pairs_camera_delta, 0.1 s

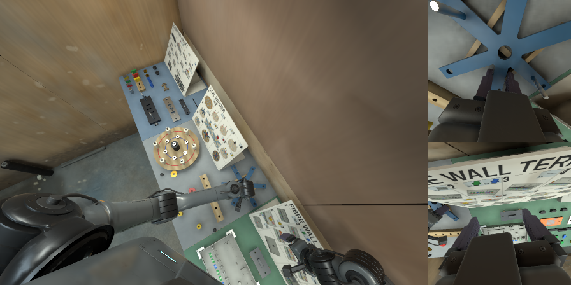R 314 428 627, 0 38 93, 52 79 -32, 94. L 146 291 900, 0 38 93, 84 49 -21, 31. Base. Head 29 68. Camera 968, 0 -38 -93

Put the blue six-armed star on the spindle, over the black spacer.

L: position x=+0 y=+0 z=+0 grip=-31 | head pan=-0.1 tilt=+0.0
